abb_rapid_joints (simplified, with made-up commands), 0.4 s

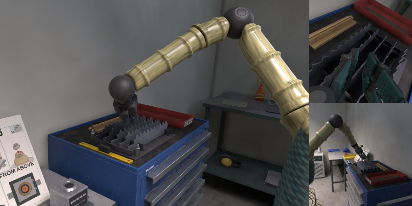R joints 141 22 36 109 92 88 134, 751 -262 1079, 27 -73 -63, -94 -34 -1, 19. Torso joints 552. Base. Camera 263 624 1398, 38 -89 -25, -91 -41 7
MoveAbsJ [141.5,21.8,36.2,108.5,91.6,88.4,133.8], v10, fine, tool0;
g_MoveTo 19.0;
Set_torso [552.4];
Set_base [0.0,0.0,0.0];

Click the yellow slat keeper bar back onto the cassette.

MoveAbsJ [143.1,23.2,38.2,114.7,82.7,80.5,127.7], v100, fine, tool0;
